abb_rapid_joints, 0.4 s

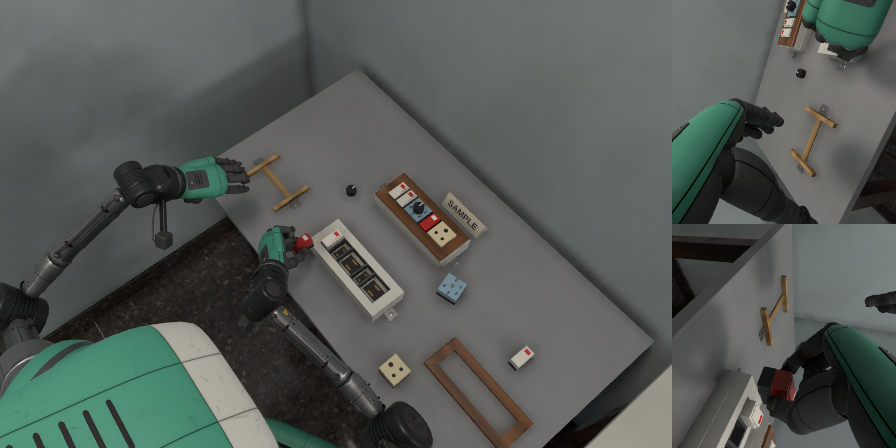R joints 40 7 -63 105 -13 -76 -10, 504 83 91, 67 -38 -64, 49 87 0, 6, tips 15 33 124, 16 64 125, 7 44 67, -10 40 59, -21 40 53. L joints 33 57 -15 119 61 -73 -27, 518 265 179, 34 25 -91, -59 81 0, 96, tips 15 12 123, 21 -106 124, 4 -106 125, -13 -107 122, -28 -104 102. Torso joints 247. Base. Camera 71 -231 1169, 42 21 -88, 38 -92 -5
T_ROB_R: MoveAbsJ [40.2,7.4,-62.6,105.5,-12.9,-75.8,-10.4], vmax, fine, tool0;
T_ROB_R: g_MoveTo 5.8;
T_ROB_R: Set_thumb [15.2,32.9,123.9];
T_ROB_R: Set_index [15.8,63.9,125.4];
T_ROB_R: Set_middle [6.6,43.5,66.6];
T_ROB_R: Set_ring [-9.5,40.2,58.9];
T_ROB_R: Set_little [-21.2,40.0,53.3];
T_ROB_L: MoveAbsJ [32.5,57.4,-14.6,119.2,61.4,-72.7,-26.8], vmax, fine, tool0;
T_ROB_L: g_MoveTo 96.0;
T_ROB_L: Set_thumb [15.1,12.0,123.1];
T_ROB_L: Set_index [21.1,-105.7,124.2];
T_ROB_L: Set_middle [4.0,-106.2,125.3];
T_ROB_L: Set_ring [-12.6,-106.9,121.5];
T_ROB_L: Set_little [-28.1,-104.4,102.2];
Set_torso [246.7];
Set_base [0.0,0.0,0.0];

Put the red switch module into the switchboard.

T_ROB_R: MoveAbsJ [37.0,23.4,-56.5,119.0,-5.3,-73.8,-12.9], vmax, fine, tool0;
T_ROB_R: g_MoveTo 0.0;
T_ROB_R: Set_thumb [17.4,52.7,116.5];
T_ROB_R: Set_index [18.7,43.4,118.1];
T_ROB_R: Set_middle [6.6,44.1,63.9];
T_ROB_R: Set_ring [-10.0,41.5,56.8];
T_ROB_R: Set_little [-21.1,40.7,52.2];
T_ROB_L: MoveAbsJ [32.6,57.4,-14.6,119.3,61.4,-72.8,-26.7], vmax, fine, tool0;
Set_base [-0.1,0.0,0.0];
